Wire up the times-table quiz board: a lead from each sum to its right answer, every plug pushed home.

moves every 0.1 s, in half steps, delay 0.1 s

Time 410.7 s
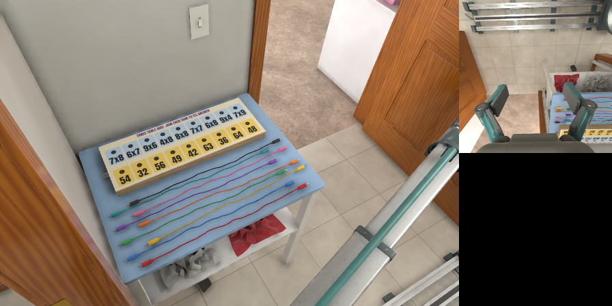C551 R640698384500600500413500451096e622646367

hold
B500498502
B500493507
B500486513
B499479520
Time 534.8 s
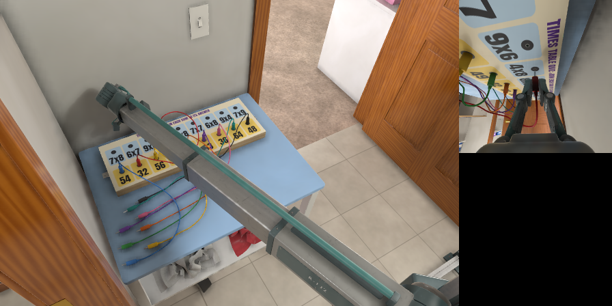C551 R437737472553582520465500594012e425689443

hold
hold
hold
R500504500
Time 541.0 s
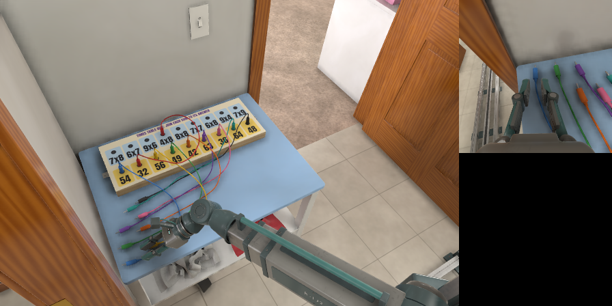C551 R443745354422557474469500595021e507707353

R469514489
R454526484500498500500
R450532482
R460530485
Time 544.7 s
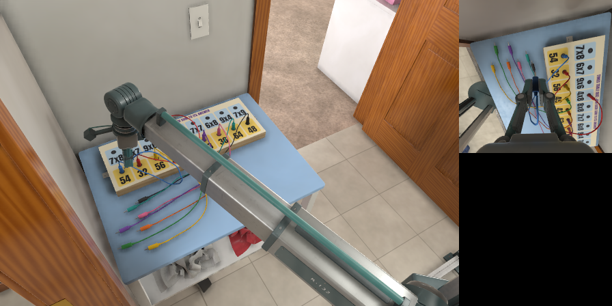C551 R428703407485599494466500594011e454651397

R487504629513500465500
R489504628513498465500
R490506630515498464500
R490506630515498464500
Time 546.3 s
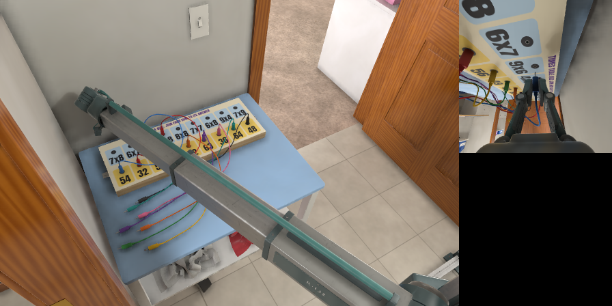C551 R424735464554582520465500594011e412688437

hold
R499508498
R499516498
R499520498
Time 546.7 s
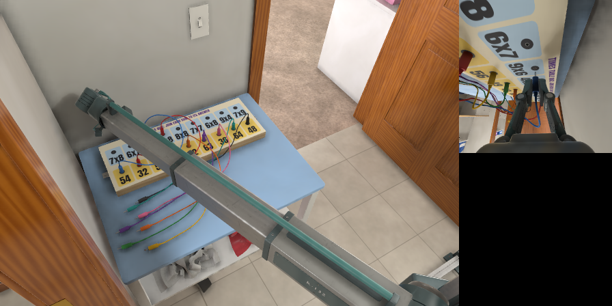C551 R424736464554582520465500594011e412689437

R499518498
R499520498
R500522500
R500528500500500500500
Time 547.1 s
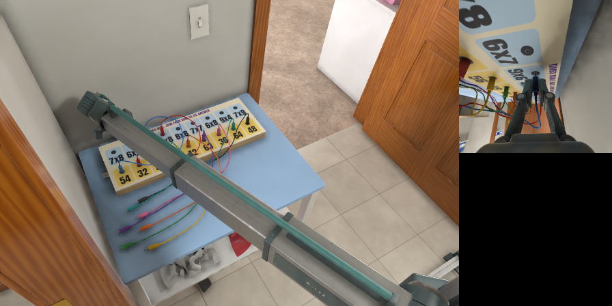C551 R423739464554582520465500594011e412692437

R500534500
R500536500
R500538500
R500534500
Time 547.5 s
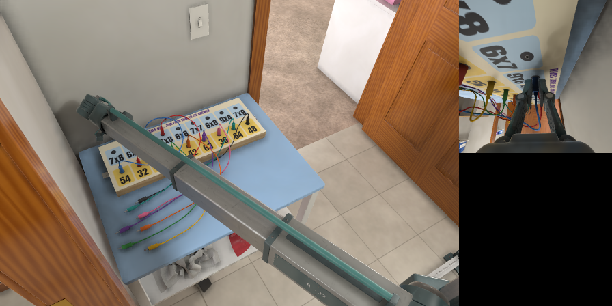C551 R423742464554581521465499594011e411695437

R500530500
R500516500
R500504500
R500500500
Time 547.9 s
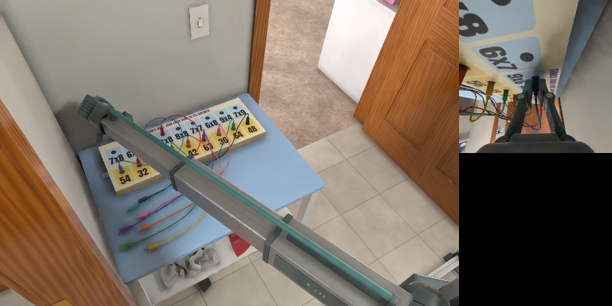C551 R423742464555581521465499594011e411695437

R500498500
hold
hold
R500498500500500500510
hold
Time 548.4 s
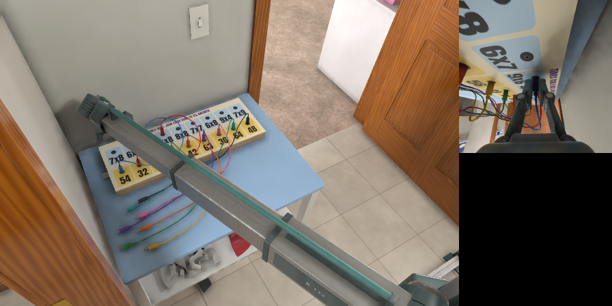C551 R423742464554582520465500594011e412694437

hold
hold
hold
R500500500
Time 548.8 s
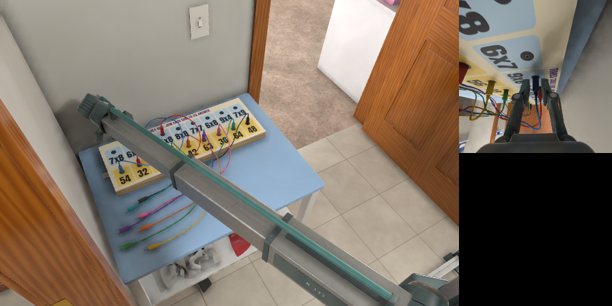C551 R423742464554582520465500594021e412694437

R496490498
R487472494498500501500
R482448483496498509500
R487422468492498521500
R502408454488498534500
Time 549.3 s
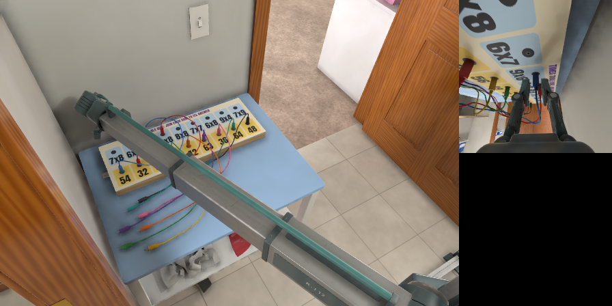C551 R421737463553583519465500594021e411689436

R514402444484498539500
R525414434484498541500
R530432424484498541500
R537454413484498541500
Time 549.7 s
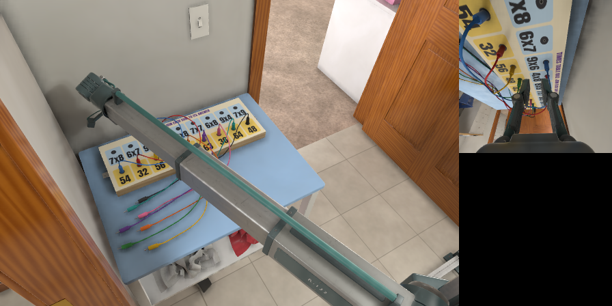C551 R422723455536592514464500593021e423669430

R540474403483498540500
R543488397483498540500
R543496392483500540500
R544498391484500541500
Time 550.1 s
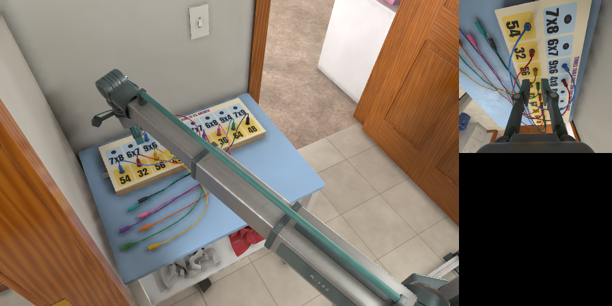C551 R429715437509600504463500593021e443661419

R544498391484498541500
R544502394483498540500
R542510395483498540500
R542522398481498541500
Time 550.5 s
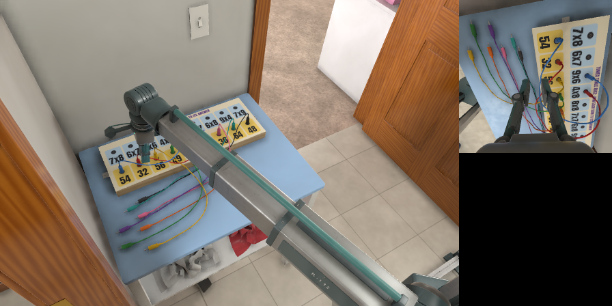C551 R436715421487599495462499593021e464662405

R543534399481498541500
R542544402481498541500
R540550403483498540500
R540550403483498540500
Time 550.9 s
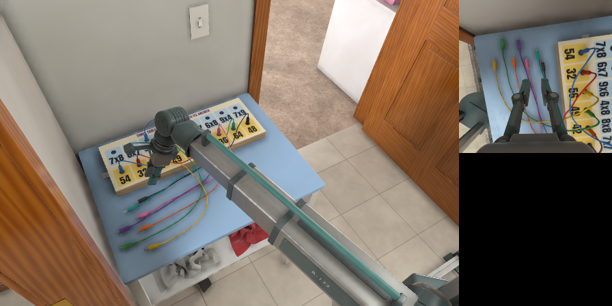C551 R443719402463592484461500592021e484670392

R541552405483498540500
R542554407481498541500
R539558409481498541500
R534562419483498537500
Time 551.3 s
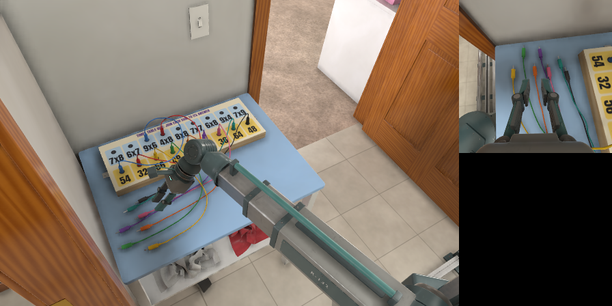C551 R451729383440576474460500592021e503686380

R527566435485500533500
R522564453489500524500
R516554466
R509536477
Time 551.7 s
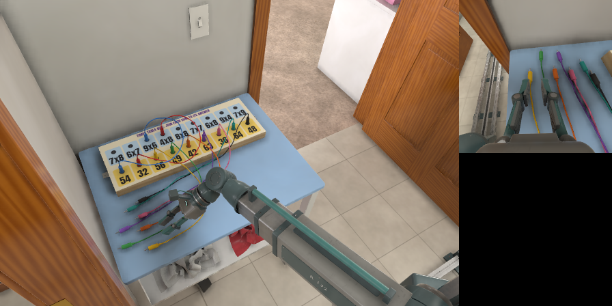C551 R457741371426559467459500591021e515703371

R504518488
hold
hold
hold
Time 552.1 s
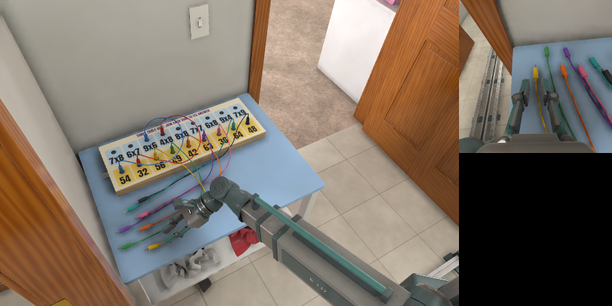C551 R458745368425557466459500591021e517707369

R484508494
R470516486
R455526481
R451530479
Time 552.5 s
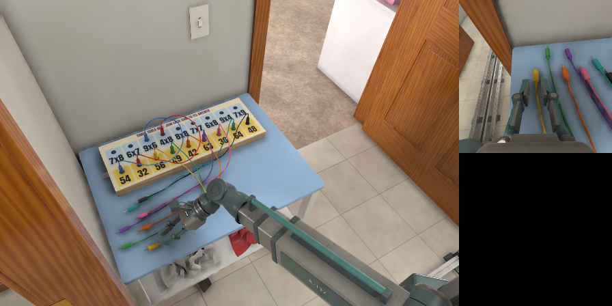C551 R455747366425557466459500591021e515708368

R460530483
R476526489
R490518495
R497512499
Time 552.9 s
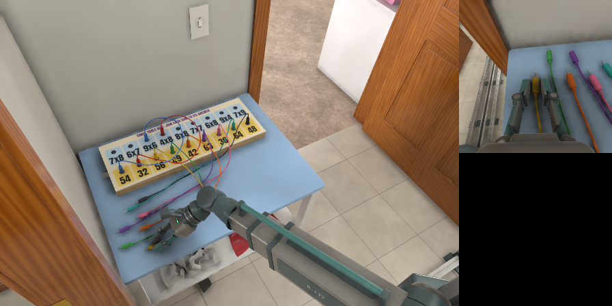C551 R448752363425557466459500591021e508712366

R500508500
hold
hold
R500502500500500500490
R500502500500500500490
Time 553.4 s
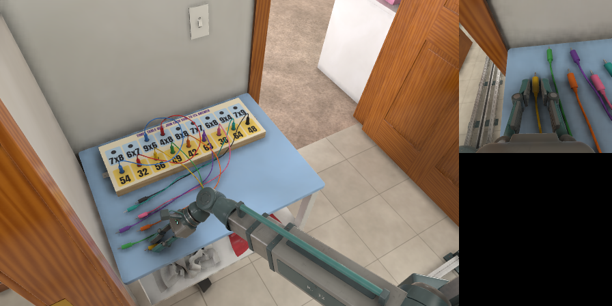C551 R448753363425557466459500591022e508714366

R500502500500500500490
R500502500500500500480
hold
hold
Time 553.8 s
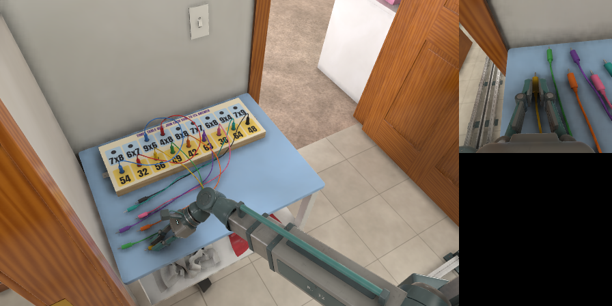C551 R448753363425557466459500591013e508714366

hold
hold
hold
hold
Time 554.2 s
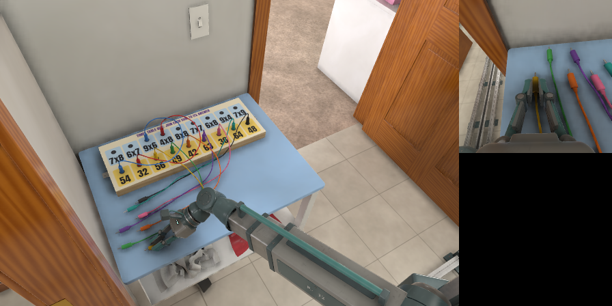C551 R448753363425557466459500591012e508714366

R500480500502498496500
R498456504503496493500
R491424513508486486500
R485408524512478478500
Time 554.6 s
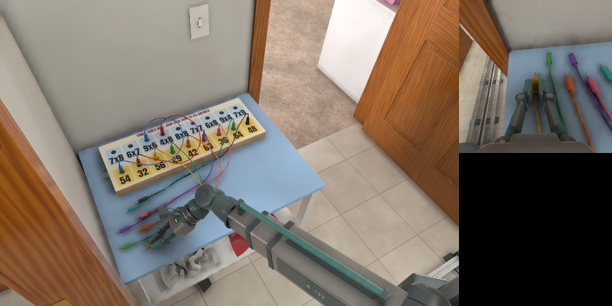C551 R448748364427559466458500591012e507711366

R477398534516470473500
R474396538519470471500
R473396539519468471500
R473396539521470473500
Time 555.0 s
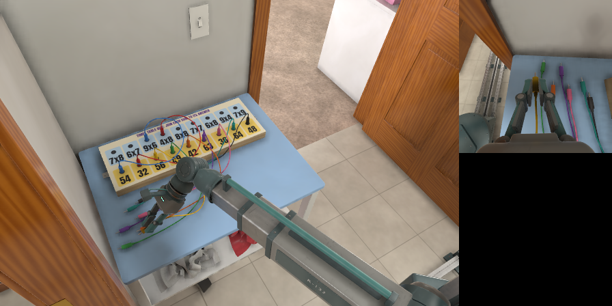C551 R444731369444574462443499582012e496690373

R471404544522468474500
R467414552524468475500
R460432564524468475500
R452448573525470477500
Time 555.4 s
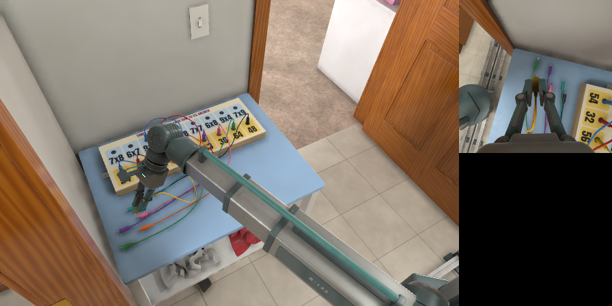C551 R440716376462585463430499571012e480670381

R447462584527470478500
R444468588529470479500
R444470590530468481500
R445472592531468482500
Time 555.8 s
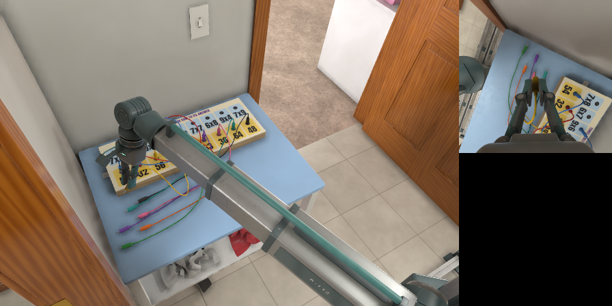C551 R430707392483595474416500554012e461658391

R445478592533470484500
R445484592531470485500
R443492593532470487500
R444498595533468488500
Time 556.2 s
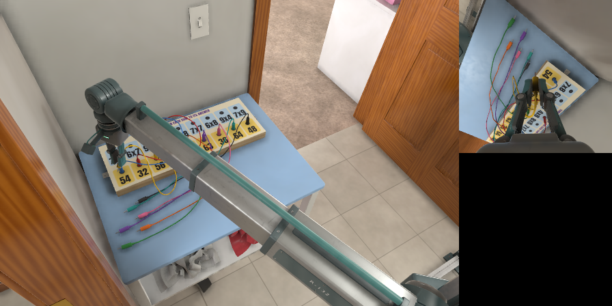C551 R420703409496599490407500537012e444651399

R444502595535468492500
R446504594535468492500
R446504594536470494500
R446506594536470496500
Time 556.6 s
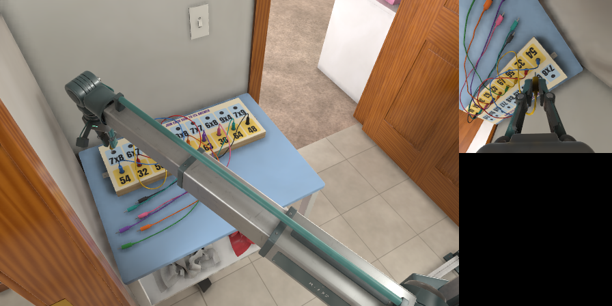C551 R410703426502599511402500518012e431650404

R448512590537470498500
R452522585537468498500
R461542570536468501500
R471566552535468504500
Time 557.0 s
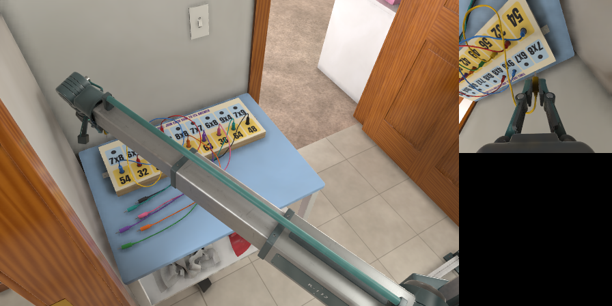C551 R401706442500595532400500500012e422654409

R484590531535470504500
R492604517535470506500
R499608506528476506500
R502600499519482504500
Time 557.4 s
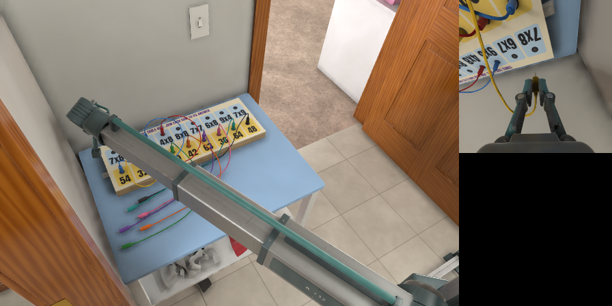C551 R398719448492587549401500483012e423671405

R502580496511490502500
R501560497
R502536499
R500516500
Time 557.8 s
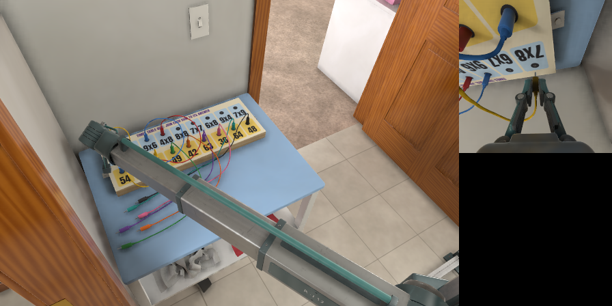C551 R398735447486582556403500475012e427687401

hold
hold
R502504499
R503506498
R502508499
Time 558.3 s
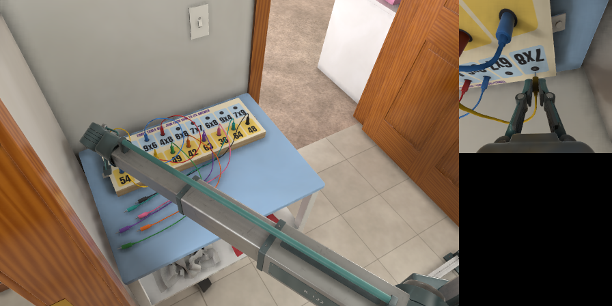C551 R399737447486582556403500475012e427689402

R502510499
R500512500
R500514500
R500518500
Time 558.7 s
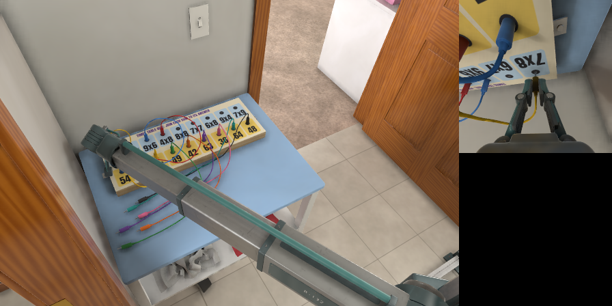C551 R399738447486582556403500475012e427691401

R500522500
R500528500
R500532500
R500536500
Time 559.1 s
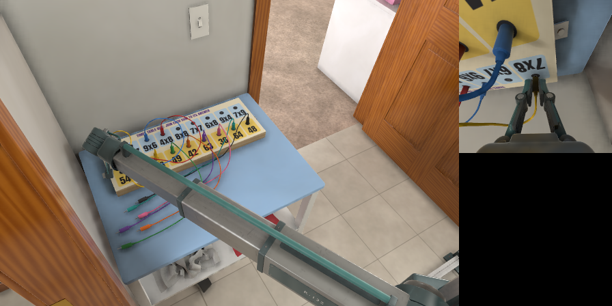C551 R399741447486582556403500475012e427693401

R500538500
hold
R500530500
R500518500
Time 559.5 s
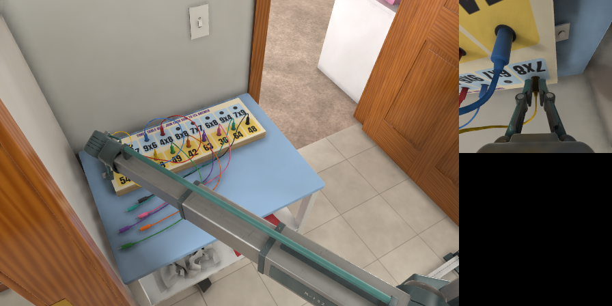C551 R399742447485580558403500475012e427695400

R500504500
R501500502
R500498500
hold
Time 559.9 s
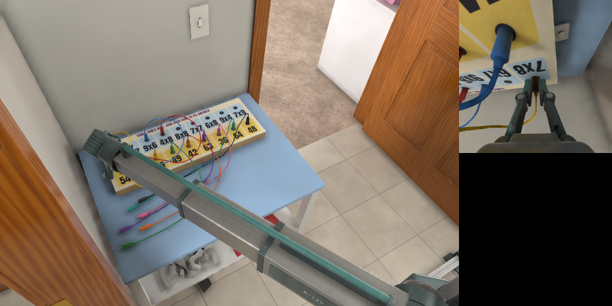C551 R399742447486581556403500475012e427694401

R500498500
hold
hold
R500498500500500500510
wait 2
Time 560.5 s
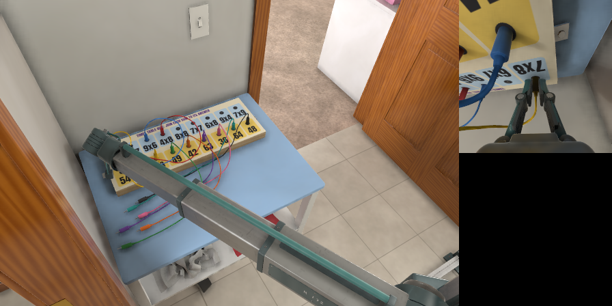C551 R399742447486582556403500475012e427694401

hold
hold
hold
R503492493
R505474485497500499500
